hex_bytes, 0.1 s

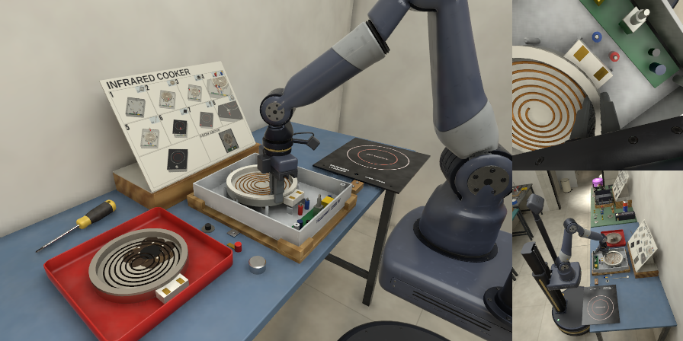R 49 410 672, 1 100 0, 41 0 -91, 10. Base. Camera 466, 0 45 89, 100 0 0

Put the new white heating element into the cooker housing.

80C80181B800800800FF3800800800
